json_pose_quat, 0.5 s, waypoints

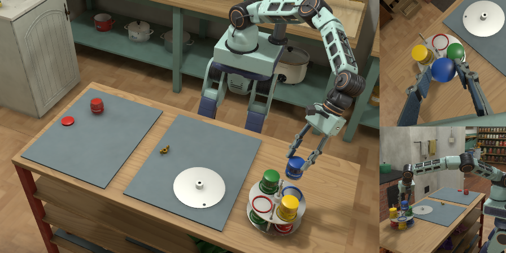R 609 387 1033, 42 -26 -87, -52 -86 1, 53. Base. Camera 1588 405 1999, -68 -28 -68, -40 91 3
{"arm": {"position": [0.609, 0.387, 1.033], "rotation": [0.072, 0.931, -0.258, 0.248], "gripper": 0.053}, "base": [0.000, 0.000, 0.000]}

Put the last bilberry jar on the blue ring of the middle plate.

{"arm": {"position": [0.630, 0.403, 0.969], "rotation": [0.065, 0.933, -0.251, 0.251], "gripper": 0.040}}
